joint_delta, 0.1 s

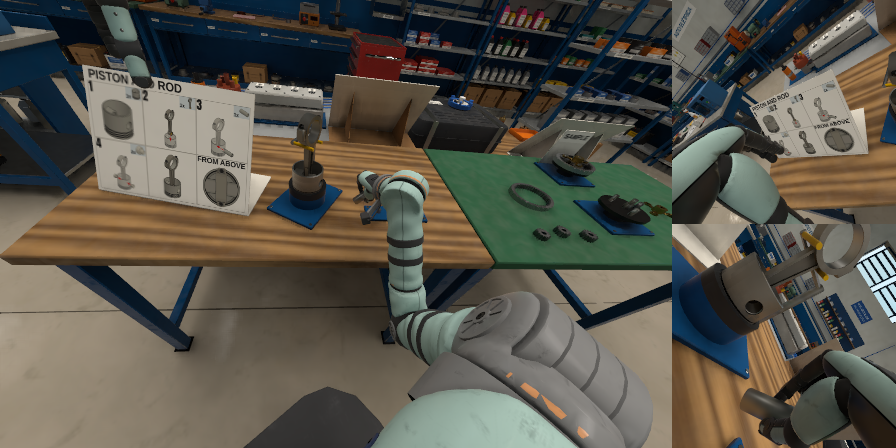R joints 23 17 31 131 43 -108 21, 476 -441 78, 30 -33 -90, 93 -12 35, 9, tips 13 23 104, 14 52 106, 5 37 53. L joints 146 36 -81 80 136 -112 112, 464 -58 397, 0 0 -100, -100 0 0, 81, tips 13 10 103, 18 -89 104, 3 -90 105. Torso joints 193. Base. Camera 160 -54 462, 50 -48 -72, -59 -80 11

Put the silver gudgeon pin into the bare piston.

R543472514490491440570491t501513496i501488496m500500500 B500500500
